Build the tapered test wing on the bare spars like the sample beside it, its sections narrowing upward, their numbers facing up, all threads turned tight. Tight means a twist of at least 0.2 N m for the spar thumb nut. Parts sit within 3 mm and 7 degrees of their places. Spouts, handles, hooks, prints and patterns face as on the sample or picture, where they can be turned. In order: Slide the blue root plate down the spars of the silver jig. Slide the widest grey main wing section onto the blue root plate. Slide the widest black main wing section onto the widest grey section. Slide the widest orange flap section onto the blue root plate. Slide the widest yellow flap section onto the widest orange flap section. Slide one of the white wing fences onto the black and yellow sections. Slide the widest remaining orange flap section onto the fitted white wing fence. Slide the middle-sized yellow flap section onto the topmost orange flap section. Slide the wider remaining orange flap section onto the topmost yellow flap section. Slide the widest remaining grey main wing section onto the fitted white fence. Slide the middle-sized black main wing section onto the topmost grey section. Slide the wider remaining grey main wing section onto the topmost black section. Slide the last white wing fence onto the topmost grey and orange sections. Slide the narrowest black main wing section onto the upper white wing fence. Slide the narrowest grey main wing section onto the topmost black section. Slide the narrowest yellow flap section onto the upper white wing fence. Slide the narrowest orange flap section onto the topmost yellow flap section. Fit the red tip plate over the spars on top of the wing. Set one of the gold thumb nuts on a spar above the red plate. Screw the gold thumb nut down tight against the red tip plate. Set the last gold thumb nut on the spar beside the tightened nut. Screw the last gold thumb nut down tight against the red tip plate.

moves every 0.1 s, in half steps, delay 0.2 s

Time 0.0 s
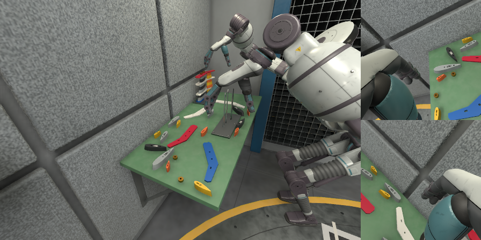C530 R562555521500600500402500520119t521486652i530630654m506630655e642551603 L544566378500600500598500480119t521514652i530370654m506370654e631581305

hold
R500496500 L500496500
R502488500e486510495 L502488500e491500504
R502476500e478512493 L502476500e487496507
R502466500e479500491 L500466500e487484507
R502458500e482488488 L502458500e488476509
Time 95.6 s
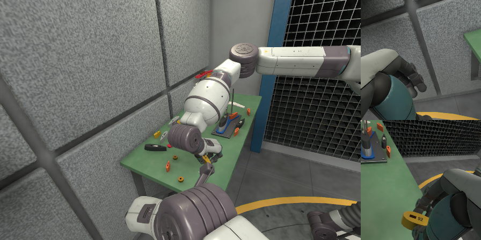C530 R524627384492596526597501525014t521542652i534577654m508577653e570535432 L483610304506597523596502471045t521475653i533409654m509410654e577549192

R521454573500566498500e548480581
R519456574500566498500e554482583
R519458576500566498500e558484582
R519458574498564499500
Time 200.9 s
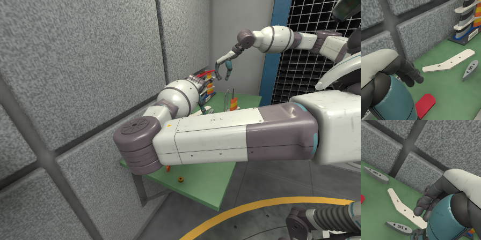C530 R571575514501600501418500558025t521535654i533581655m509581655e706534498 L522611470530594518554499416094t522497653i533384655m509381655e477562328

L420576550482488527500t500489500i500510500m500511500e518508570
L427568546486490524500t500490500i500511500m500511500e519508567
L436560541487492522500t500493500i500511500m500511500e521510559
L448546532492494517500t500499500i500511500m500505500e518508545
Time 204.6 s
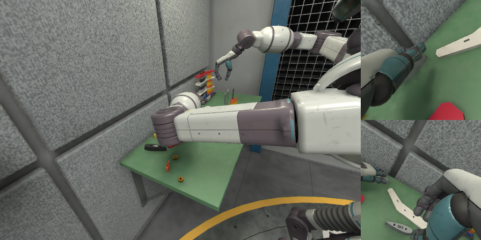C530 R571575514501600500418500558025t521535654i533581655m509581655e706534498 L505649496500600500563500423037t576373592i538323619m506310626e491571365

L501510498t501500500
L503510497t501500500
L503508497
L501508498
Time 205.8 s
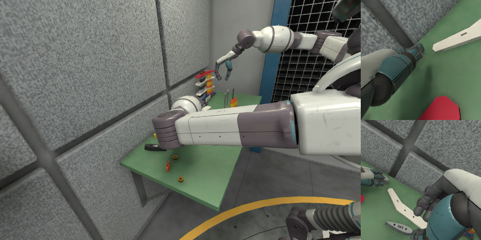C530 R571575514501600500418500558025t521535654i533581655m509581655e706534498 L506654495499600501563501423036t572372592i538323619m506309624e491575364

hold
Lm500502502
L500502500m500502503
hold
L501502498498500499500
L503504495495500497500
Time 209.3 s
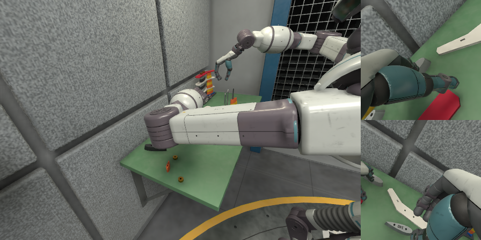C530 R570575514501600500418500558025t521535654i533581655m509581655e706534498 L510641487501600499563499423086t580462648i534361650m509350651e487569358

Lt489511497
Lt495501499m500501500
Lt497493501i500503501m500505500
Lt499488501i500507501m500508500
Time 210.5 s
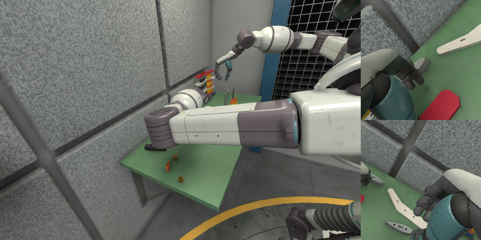C530 R571575514501600500418500558025t521535654i533581655m509581655e706534498 L510641487501600499563499423087t522498654i534391655m509390655e487569358

Lt500489500i500511500m501511500
Lt500490500i500505500m500505500
Lt500490500i500505500m500505500
Lt500496500i500501500m500501500
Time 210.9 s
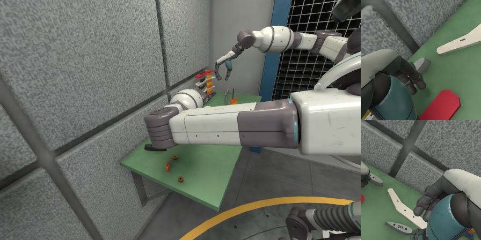C530 R570575514501600500418500558025t521535654i533581655m509581655e706534498 L510641487501600499563499423063t522488653i534404655m509404655e487569358

Lt500493499i500507499m500506499
Lt499500500i500501500m500501500
Lt500497500m500501500
Lt500495500i500501500m500502500
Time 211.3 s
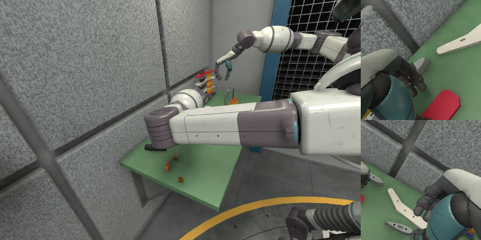C530 R570575514501600500418500558025t521535654i533581655m509581655e706534498 L510641487501600499563499423050t522479653i534409655m509408654e487569358

Lt501483497i499508498m500507498
Lt500498500i500499500m500499500
hold
hold
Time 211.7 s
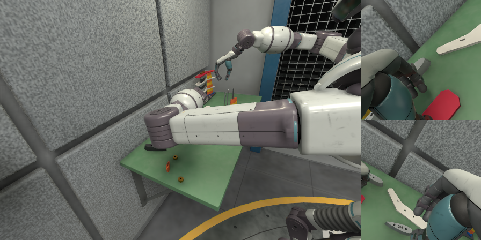C530 R570575514501600500418500558025t521535654i533581655m509581655e706534498 L510641487501600499563499423039t522472653i533412654m509412654e487569358

L499500502
L488498509501496498500
L474496521505490495500t500501500
L451490542514480488500e507508511
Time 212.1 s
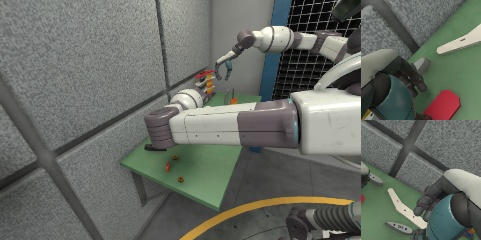C530 R570575514501600500418500558025t521535654i533581655m509581655e706534498 L510641487501600499563499423044t521474653i534409655m509409654e487569358

L432488559520470482500e510512516
L425488561522466482500e513518517
L427494552523468486500e512520515
L438496539518474491500
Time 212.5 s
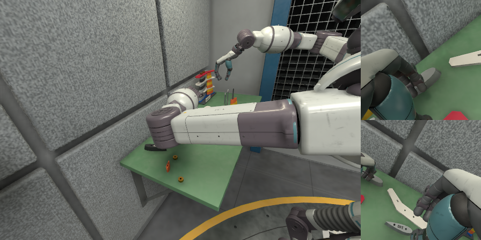C530 R571575514501600501418500558025t521535654i533581655m509581655e706534498 L500639496509599508574499432045t521475653i534409655m509409654e488570361

L455498526513484495500
L475500515508492498500
L486500508
hold
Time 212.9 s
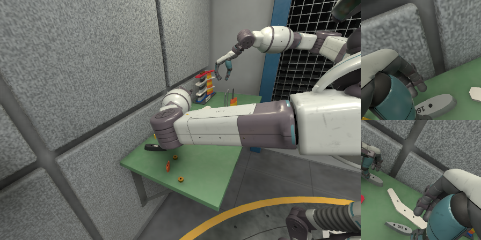C530 R570575514501600501418500558025t521535654i533581655m509581655e706534498 L488638505515596522585499447045t521475653i534409655m509409654e491573364

hold
hold
hold
L505510505
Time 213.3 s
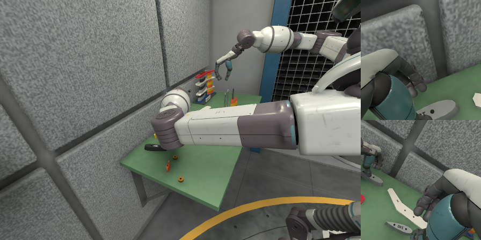C530 R570575514501600500418500558025t521535654i533581655m509581655e706534498 L486638507514596524586500448045t521475653i534409655m509409654e491574364

L513520509
L513538509
L506548507
L503546503e510516508
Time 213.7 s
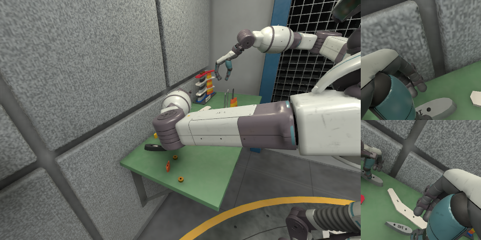C530 R571575514501600500418500558025t521535654i533581655m509581655e706534498 L487641508514596524586500448045t521475653i534409655m509409654e492575365

L500532500500500500500t500498500i500502500m500501500
L498516500t500495500i500505500m500505500
L502512500i500505500
Lt500496500i500504500m500505500
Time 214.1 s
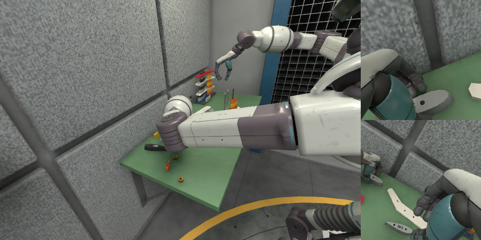C530 R570575514501600500418500558025t521535654i533581655m509581655e706534498 L488650508514596524586500448044t521474653i534410655m509410654e494579367

Lt500493499i500504499m500503499
Lt500501500i500501500m500501500
Lt500498500i500504500m500503500
Lt500502501i500499501m500504501
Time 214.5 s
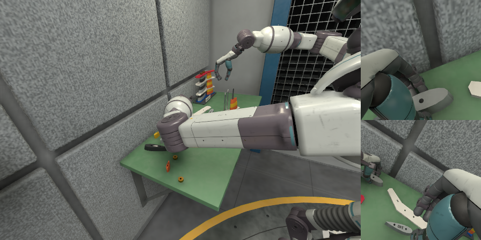C530 R571575514501600500418500558025t521535654i533581655m509581655e706534498 L488651508514596524586500448032t521468653i534416654m509415654e495580367

Lt500501500i500499500
Lm500505500
Lt501486497i499508498m500505498
Lt503472492i498515496m499510495
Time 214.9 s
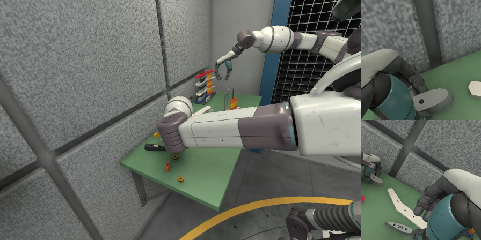C530 R570575514501600500418500558025t521535654i533581655m509581655e706534498 L488650508514596524586500448032t521469653i534415655m509418655e495580367

Lt504462487i498520495m499515493
Lm499516493
Li498518495
hold
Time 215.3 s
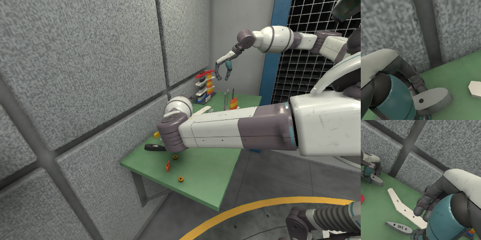C530 R570575514501600500418500558025t521535654i533581655m509581655e706534498 L488651508514596524586500448026t522465653i534418654m509420654e495580367

hold
L500486500
L498468500500504500500
L498448500500518500500
L500440498500532500500
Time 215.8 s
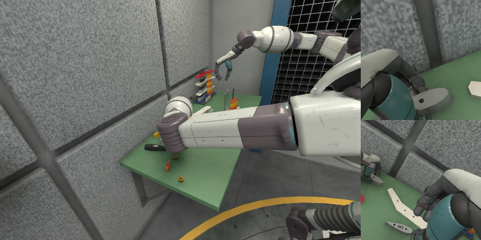C530 R570575514501600500418500558025t521535654i533581655m509581655e706534498 L488650508514596524585500448026t522465653i534419655m509420654e495579366

L506442492500548500500e473460474
L515454486500562498500e474462472
L519466479500566498500
L523474476500566498500
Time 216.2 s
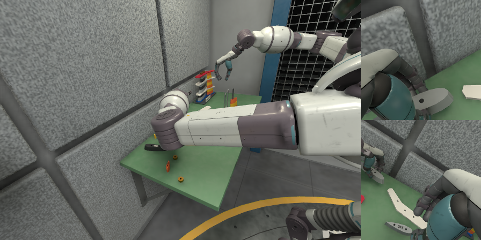C530 R571575514501600500418500558025t521535654i533581655m509581655e706534498 L489639508519596520572500430026t522465653i534419655m509420654e490573363

L526480473500566498500
L528482474500566498500
L528488474500566498500
L528488474500566498500
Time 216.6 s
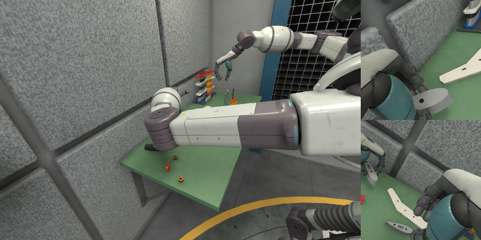C530 R570575514501600500418500558025t521535654i533581655m509581655e706534498 L494633502526596508530500405026t522465653i534419655m509420654e487570358

L528492472500568498500e516512529
L526492473500568498500e520506538
L526492473498566499500e524502545
L526490473498566499500e528496553
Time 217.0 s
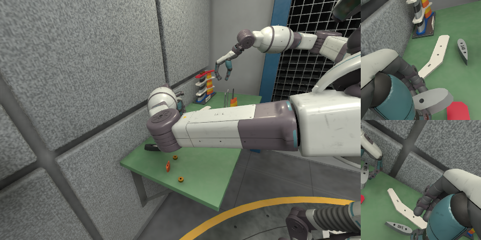C530 R570575514501600500418500558025t521535654i533581655m509581655e706534498 L500630495526596495482500402026t522465653i534419655m509420654e489573361

L526494471498566499500e529492557
L524492471498566499500e532486560
L526494471498568499500e536484561
L524494471498568499500e538480560
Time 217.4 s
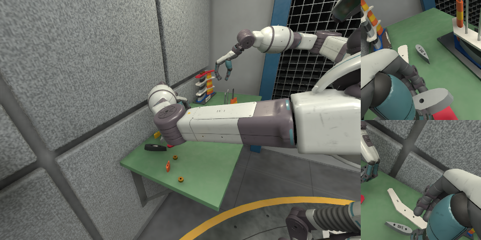C530 R570575514501600501418500558025t521535654i533581655m509581655e706534498 L505628489521596483438500422026t522465653i534419655m509420654e494573370

L523496469496566499500
L523496467496566501500
L523496467498568500500
L522496465498568500500
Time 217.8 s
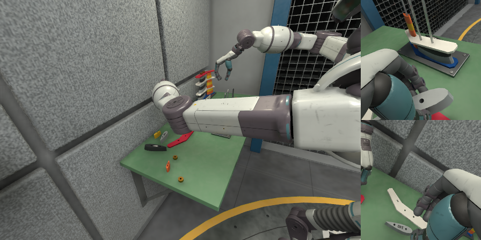C530 R570575514501600500418500558025t521535654i533581655m509581655e706534498 L509627482511596475408501461026t522465653i534419655m509420654e501570381

L522496465496566501500e520482530
L520498466496566501500e512464524
L520500466498566500500e505450519
L520500464498566500500i498519494e499442513
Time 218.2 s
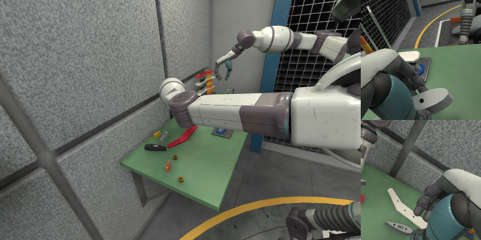C530 R570575514501600500418500558025t521535654i533581655m509581655e706534498 L513627474498596473400500509026t522465653i534419655m509420654e506567388

L521502462498566500500e496444509
L521506462498566500500e496448507
L520508464498566500500e497444505
L519510462498566499500e496454501
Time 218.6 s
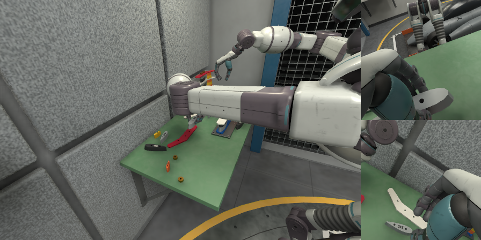C530 R571575514501600500418500558025t521535654i533581655m509581655e706534498 L517627467485596478417500555026t522465653i534419654m509420654e505556390

L519512462498566500500e495462497
L519514462498566500500e498452500
L519518462498566500500e495456495
L517520463498564500500e492470492
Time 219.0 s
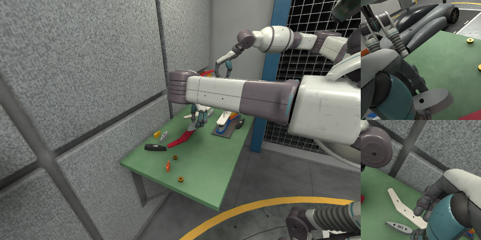C530 R570575514501600500418500558025t521535654i533581655m509581655e706534498 L520629459476596488453500588026t521465653i534419654m509420654e504546389

L515526463498564500500e491478490
L514524465498564500500
L516528465498564499500
L516530465500564498500e488488485
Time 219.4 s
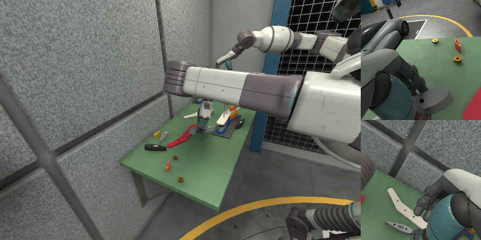C530 R571575514501600500418500558025t521535654i533581655m509581655e706534498 L524634452472596500501500600026t521465653i534419654m509420654e502538388

L514530467500560500500e487482483
L511528470500554500500e484500479
L509532479500542500500e485516481
L503536489500528500500
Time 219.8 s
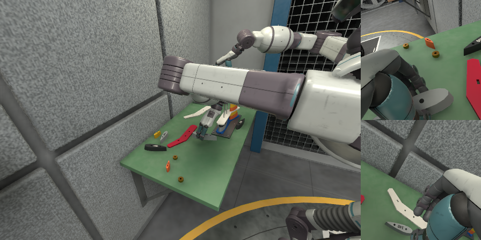C530 R570575514501600500418500558025t521535654i533581655m509581655e706534498 L527641445476596513547500588026t521465653i534419654m509420654e499535384

L499532496500514500500
L500524500
L502514500
L500508500
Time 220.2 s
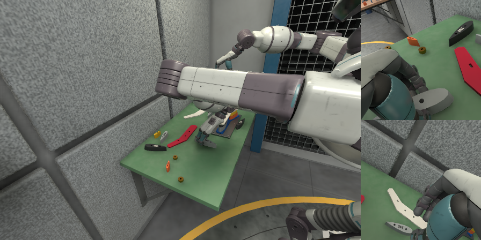C530 R570575514501600500418500558025t521535654i533581655m509581655e706534498 L528648442479596518566500575026t521465653i534419654m509420654e497538381

hold
hold
hold
Lt503474492i497514496m499512496
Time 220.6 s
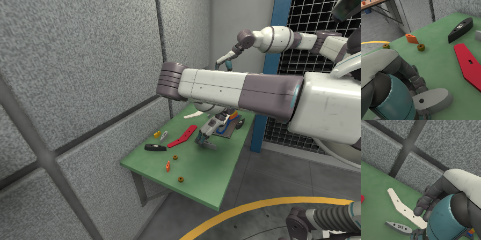C530 R571575514501600500418500558025t521535654i533581655m509581655e706534498 L528650442479596518566500575026t521465653i534419654m509420654e497540382

Lt501491498i499505499m500504499
Lt500501500i501500500m500499500
Li501500500
Li500499500
Lt500500499i500499500m500499500
